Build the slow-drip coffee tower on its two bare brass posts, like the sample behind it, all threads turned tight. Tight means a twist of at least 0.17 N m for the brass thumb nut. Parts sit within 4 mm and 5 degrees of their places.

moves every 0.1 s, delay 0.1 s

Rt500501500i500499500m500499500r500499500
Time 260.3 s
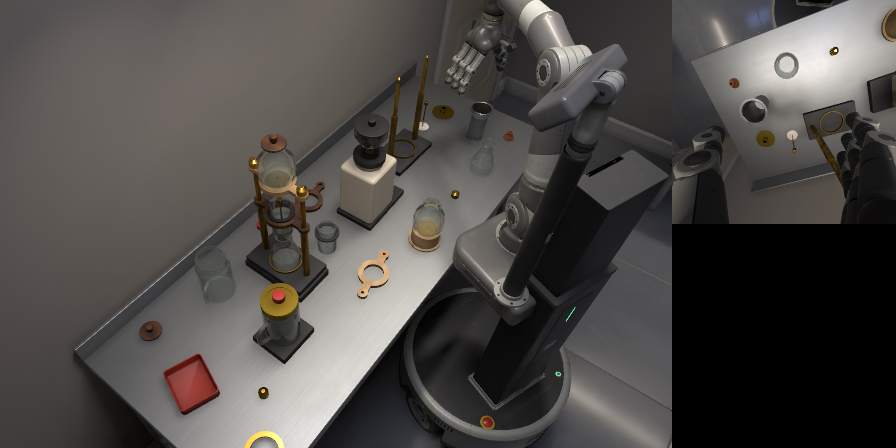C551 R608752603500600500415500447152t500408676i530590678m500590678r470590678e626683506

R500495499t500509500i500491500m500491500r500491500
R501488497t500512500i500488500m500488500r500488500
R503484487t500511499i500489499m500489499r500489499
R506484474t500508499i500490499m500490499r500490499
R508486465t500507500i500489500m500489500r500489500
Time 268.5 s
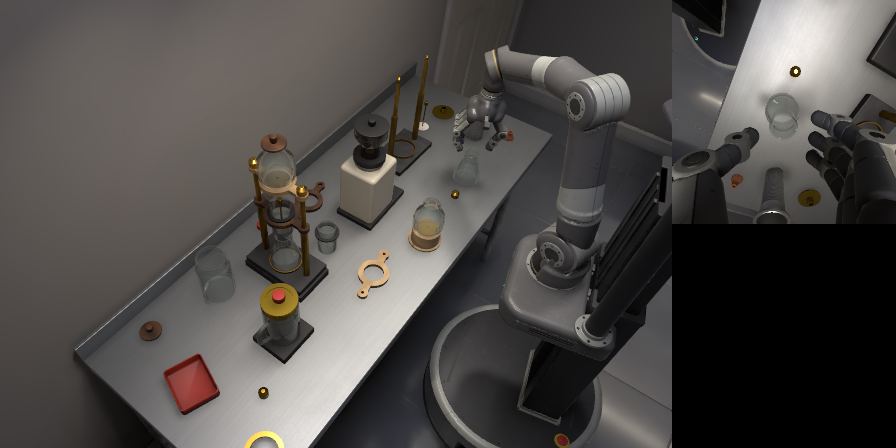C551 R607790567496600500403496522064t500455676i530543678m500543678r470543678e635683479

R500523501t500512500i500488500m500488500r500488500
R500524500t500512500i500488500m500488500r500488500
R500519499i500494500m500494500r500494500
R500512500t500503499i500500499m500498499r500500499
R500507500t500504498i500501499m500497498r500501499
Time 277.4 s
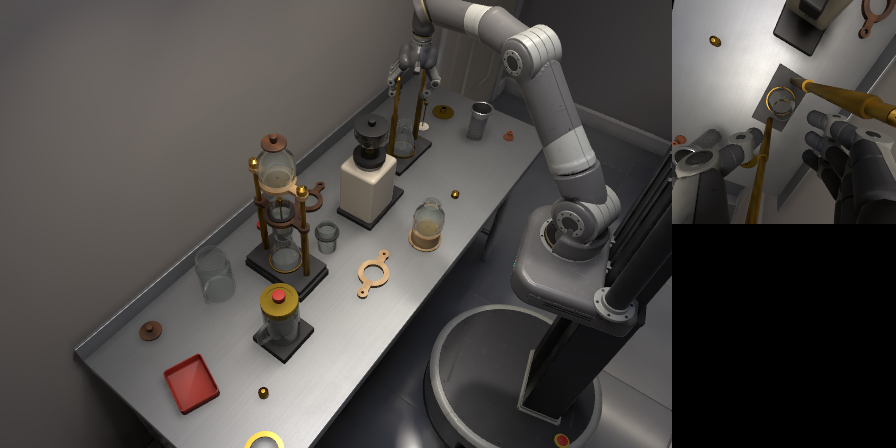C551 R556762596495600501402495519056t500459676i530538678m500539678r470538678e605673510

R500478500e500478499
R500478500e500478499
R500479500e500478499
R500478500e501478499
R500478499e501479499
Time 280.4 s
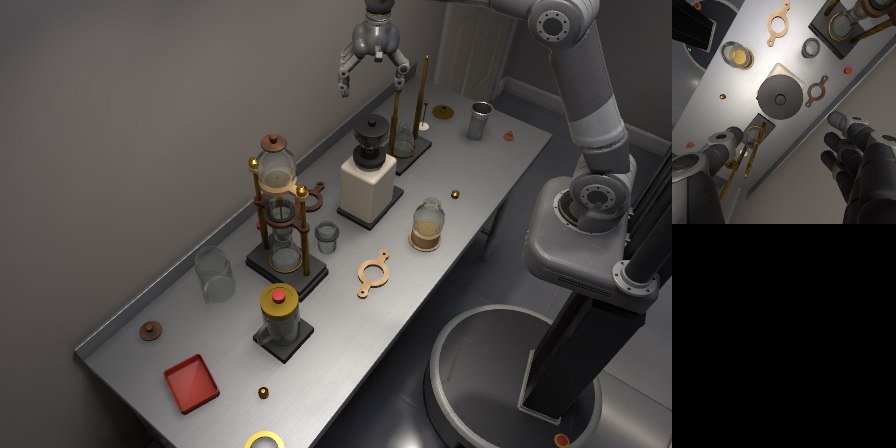C551 R518716533498600501400498502110t500432676i530566678m500566678r470566678e602636480

R479508459499498500500
R487510476
R494509490
R499505498
hold
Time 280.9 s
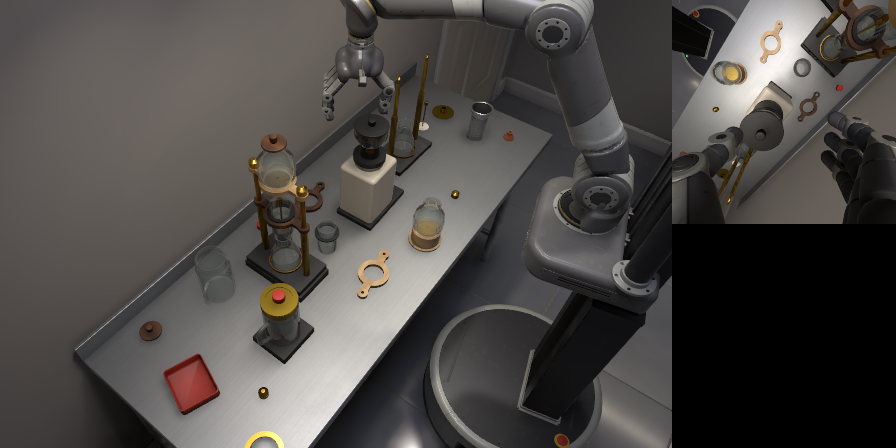C551 R511721520499600500400499500110t500432676i530566678m500566678r470566678e600637477

hold
R500500500
B501500500
B509500500
B523500500
B538500500
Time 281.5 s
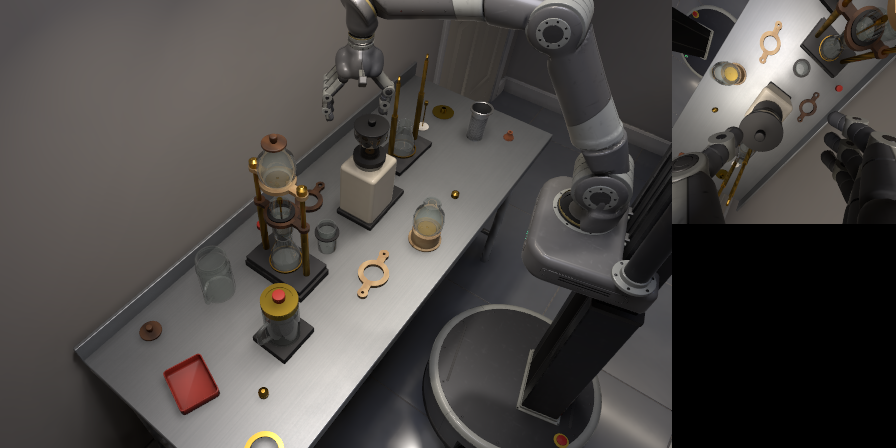C551 R510720521498600500400498500110t500432676i530566678m500566678r470566678e596637479

B548500499
B552500499
B550500500
B541500500
B529500500
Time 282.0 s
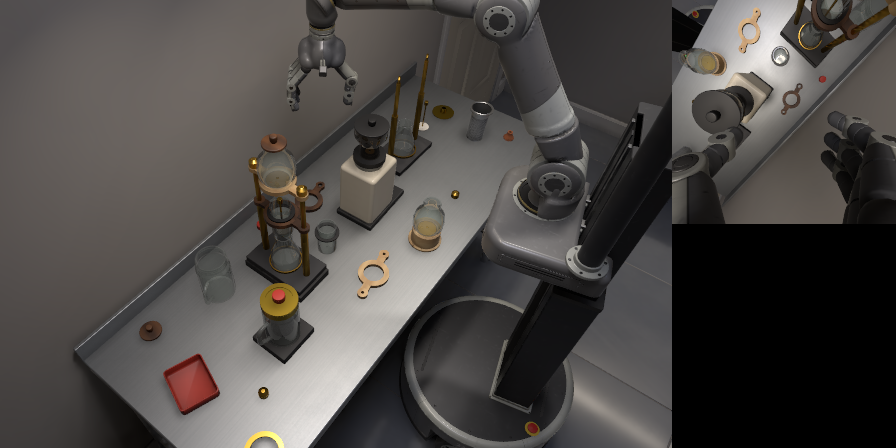C551 R484721532498600500400498500110t500432676i530566678m500566678r470566678e572637489

B514500500
hold
hold
hold
hold
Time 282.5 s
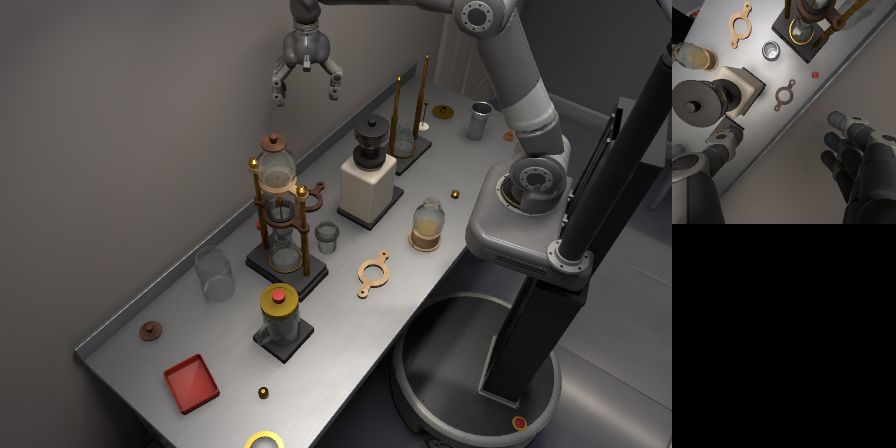C551 R480720534498600500400498500110t500432676i530566678m500566678r470566678e569637491

hold
hold
hold
hold
R500510500
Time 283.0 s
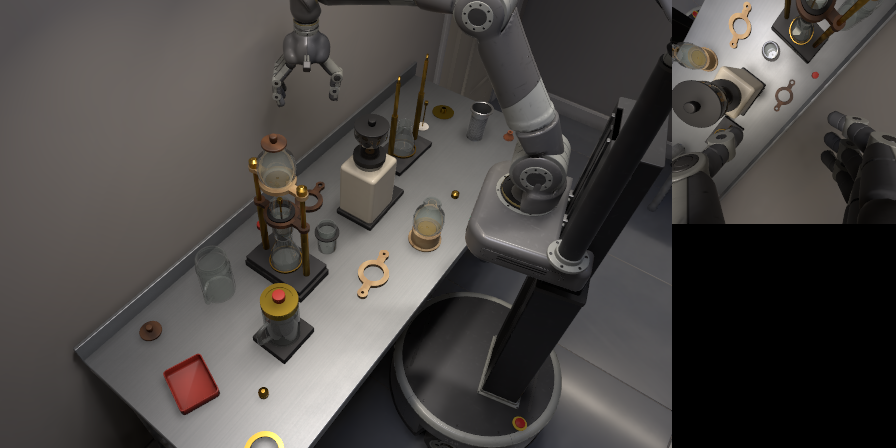C551 R480721534498600500400498500110t500432676i530566678m500566678r470566678e569637491

R500521500
R498537500
R497550499
R497559499
R495560499
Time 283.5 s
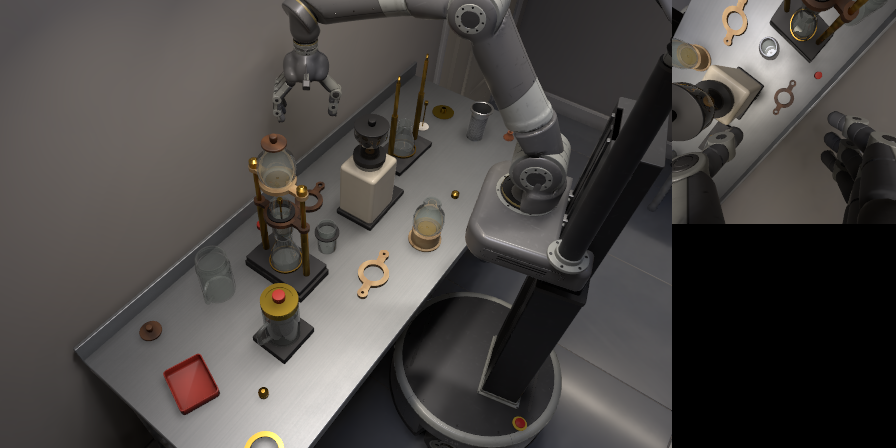C551 R479740534499600500400499500110t500432676i530566678m500566678r470566678e563641493

R493561500
R492561501
R492562501
R492562502
R496562504
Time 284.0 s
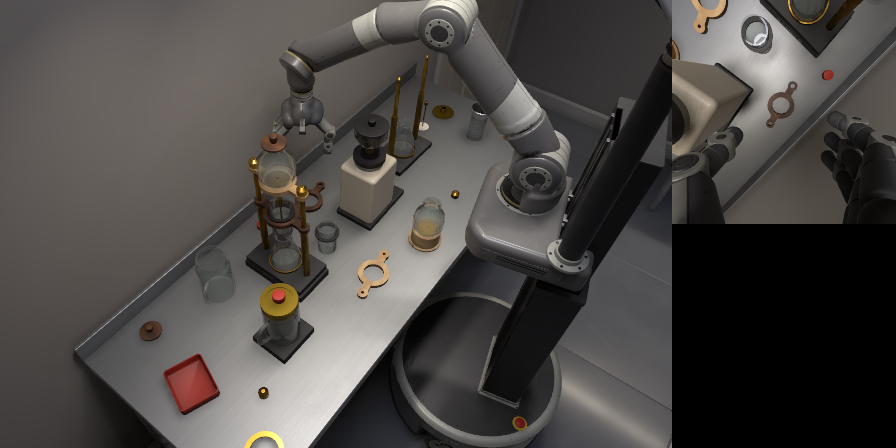C551 R475774534499600500400499500110t500432676i530566678m500566678r470566678e549654499

R500561505
R504558506
R505553505
R505541504
R503527502
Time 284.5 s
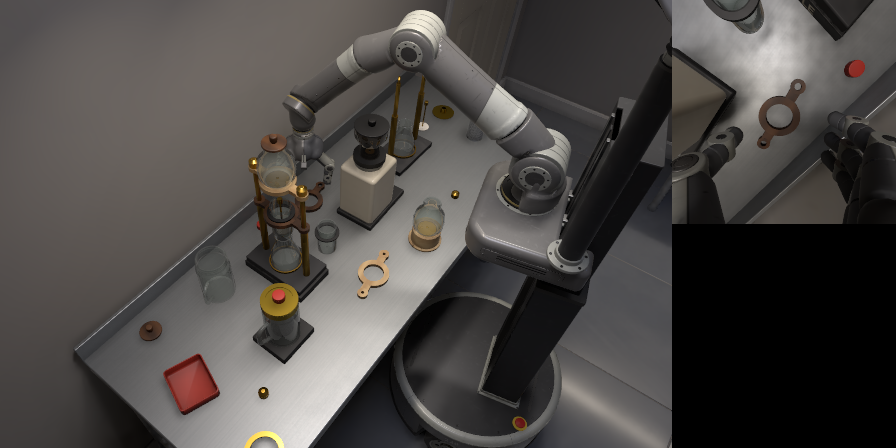C551 R476806537499600499400499500110t500432676i530566678m500566678r470566678e539669505

R502514501
R501508500
hold
hold
hold
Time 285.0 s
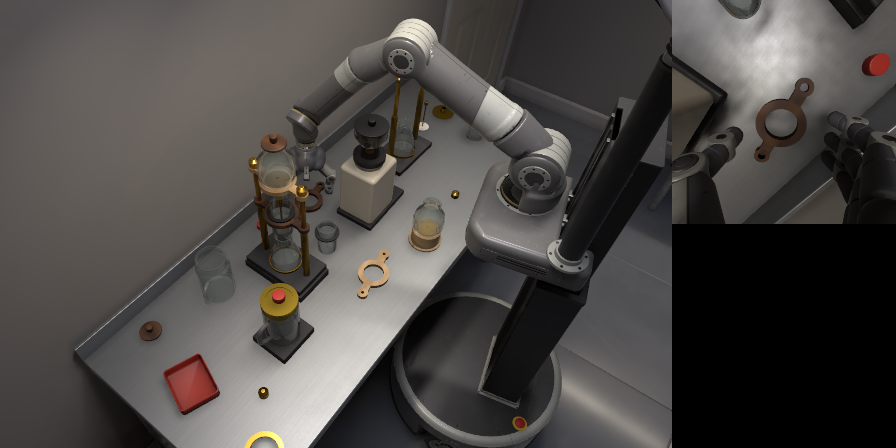C551 R476812537498600500400498500110t500432676i530566678m500566678r470566678e538671506

hold
hold
R501508501500501500500t500511500i500492500m500492500r500492500
R502517502t500514500i500488500m500488500r500488500
R501524502i500488500m500488500r500488500
R501525501i500488500m500488500r500488500
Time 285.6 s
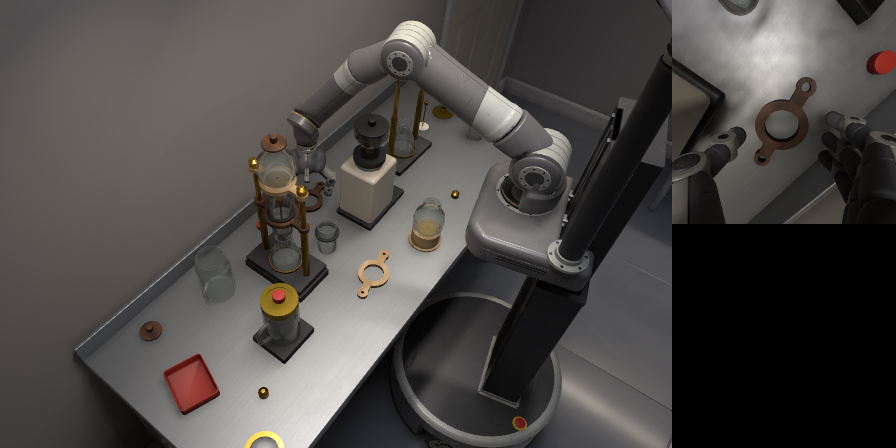C551 R477817538498600500400498501093t500442676i530558678m500558678r470558678e536676508

R501519500i500488500m500488500r500488500
R500512500t500503500i500488500m500488500r500488500
Rt500496500i500501500m500499500r500501500
R501505500t500501501i500503500m500499500r500504500
Rt500502501
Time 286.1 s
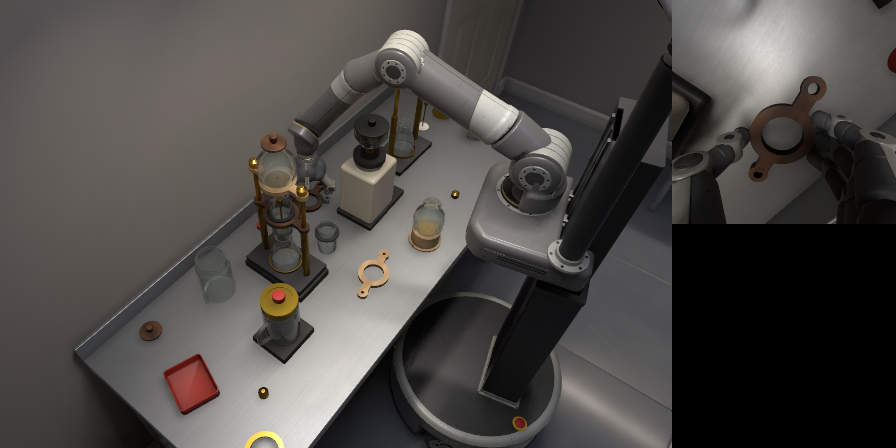C551 R477824538498600500400498501086t500442676i530545678m500551678r470546678e534679509

Rt500509500i500495500m500492500r500496500
Rt500510500i500493500r500494500
R501505500500500500500
Rt500511500m500490500
Rt500512499m500489499
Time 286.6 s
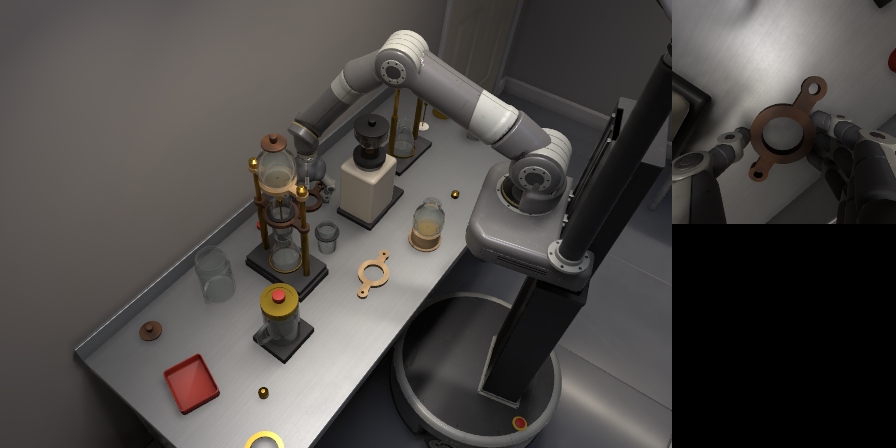C551 R477824538499600500400499501084t500444676i530543678m500551678r470544678e534679508

R501504500t500513499i500496499m500488499r500497499
R501496500
R502485501
R503467504
R505453507
R508446512
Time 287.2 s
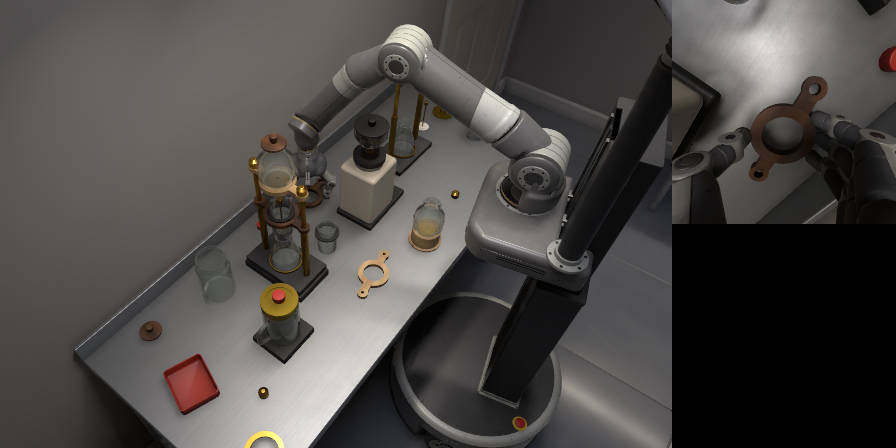C551 R478814539498600500400498501084t500445676i530543678m500551678r470543677e539670507

R512446517
R514446520500501499500
R516447521
R518448523500502500500
R519448524499503500500
